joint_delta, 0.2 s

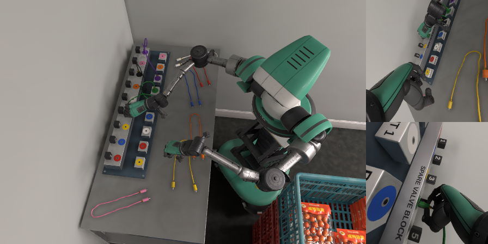R joints 88 65 -86 91 12 -53 15, 680 -469 86, 36 -82 -45, 93 37 5, 1, tips 17 36 106, 18 58 108, 7 45 63, -10 42 56, -22 41 51. L joints 100 17 -70 74 81 -69 -21, 621 -49 177, 25 8 -96, -31 95 0, 11, tips 18 -28 106, 18 -65 108, 6 -44 74, -10 -40 66, -22 -39 60. Torso joints 191. Base. Camera 846 467 1412, -25 -45 -86, -86 51 -2

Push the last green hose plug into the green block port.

R497498498499500501502499t505526480i506473478m500500500r500500500l501499501 L501498500497500500498501t500501500i500500500m500499500r500500500l501500501 B500500500
